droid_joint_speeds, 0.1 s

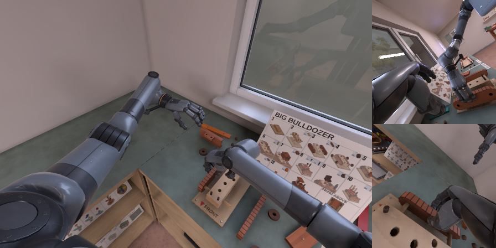R joints 49 19 -64 76 62 -50 -16, 557 98 74, -2 -4 -100, 28 96 -4, 13, tips 16 32 123, 25 61 124, 6 62 125, -14 61 121. L joints 50 33 -1 39 103 -103 -89, 630 231 239, -3 -62 -79, 2 79 -62, 69, tips 17 -4 124, 27 -89 125, 6 -90 125, -16 -90 121. Torso joints 766. Base. Head 24 42. Camera 127 34 727, 68 30 -67, 41 -91 0

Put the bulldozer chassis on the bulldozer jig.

[-0.04, 0.09, 0.02, 0.10, 0.01, -0.02, -0.01, 1.00, 0.000, 0.000, 0.000, 0.000, 0.000, 0.000, 0.000, 0.000, 0.000, 0.000, 0.000, 0.000, 0.00, 0.00, 0.00, -0.01, 0.00, 0.00, 0.00, 0.28, 0.000, 0.000, 0.000, 0.000, 0.000, 0.000, 0.000, 0.000, 0.000, 0.000, 0.000, 0.000, 0.000, 0.000, 0.000, 0.00, 0.00, 0.00]
